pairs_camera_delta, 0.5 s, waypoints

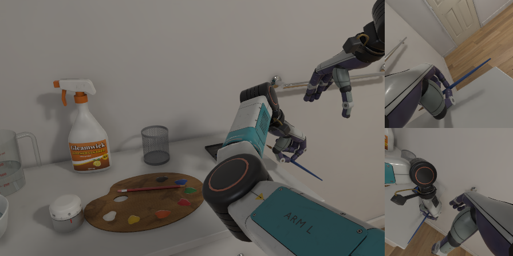R 312 -56 653, 1 92 40, -36 -37 86, 93, tips 15 -10 122, 21 103 119, 4 105 123, -13 105 119, -28 101 98. L 266 96 771, 2 92 39, -91 18 -37, 0, tips 18 -40 103, 19 -59 104, 7 -32 74, -8 -28 67, -17 -31 59. Camera 435, -1 -92 -40

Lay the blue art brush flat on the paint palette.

R: position x=+0 y=+0 z=+0 | L: position x=-27 y=-2 z=-10 rotation rx=+0.2 ry=-5.6 rz=-2.2 thumb thumb_x=+0 thumb_y=-3 thumb_z=-2 index index_x=+0 index_y=+2 index_z=-1 middle middle_x=+0 middle_y=-1 middle_z=-1 ring ring_x=+0 ring_y=-1 ring_z=-2 little little_x=+0 little_y=+0 little_z=+1
